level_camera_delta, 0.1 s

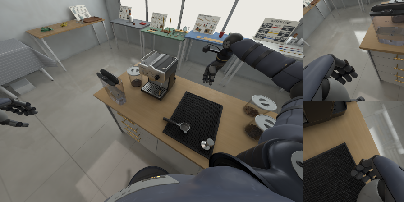R 347 408 483, -5 87 -50, 8 50 86, 60, tips 15 10 125, 21 84 125, 4 84 125, -13 85 122, -28 88 109. L -487 353 199, 22 97 3, 20 -2 -98, 40, tips 15 -19 124, 21 -74 125, 4 -74 125, -12 -75 122, -27 -77 109. Base. Head -15 51. Camera 649, 0 78 63, 100 0 0

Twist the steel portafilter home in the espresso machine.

R500500500t500499500i500500500m500500500r500500500l500500500 L538531525503506490499t500500500i500500500r500500500l500500500 B500500500 E501500
